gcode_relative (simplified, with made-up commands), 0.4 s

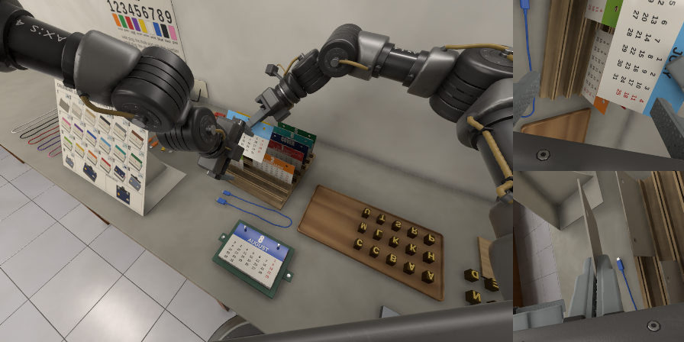R 606 -40 214, 0 73 -68, 65 -52 -56, 1. L 508 -6 201, 48 -37 -80, 63 -48 60, 110. Base. Head -6 50. Camera 127 -9 584, 64 -7 -76, -11 -99 0

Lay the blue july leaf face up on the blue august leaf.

T1 G91 G1 X-13.8 Y-11.5 Z-1.7 A4.9 B5.8 C0.4 S0.1
T2 G91 G1 X43.1 Y-8.4 Z3.5 A-3.7 B-5.1 C0.1 S110.0
